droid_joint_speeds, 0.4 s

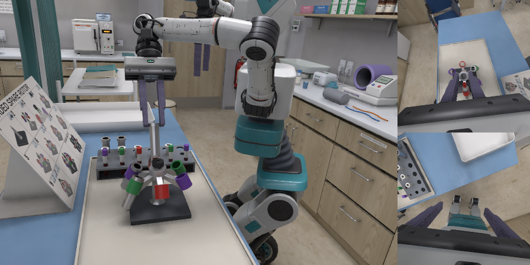R joints 146 1 -96 78 -34 98 -102, 299 58 281, 0 0 -100, 0 -100 0, 128. L joints 3 134 1 98 105 -108 122, 287 574 233, -28 50 -82, 87 50 0, 29. Torso joints 261. Base. Camera 13 1221 486, 22 -90 -37, -96 -26 6

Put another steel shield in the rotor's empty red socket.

[0.00, 0.00, 0.00, 0.01, 0.00, -0.01, 0.00, 0.00, 0.17, -0.13, -0.39, 0.30, -0.32, 0.16, 0.11, 1.00, 0.003, 0.000, 0.000, 0.000]
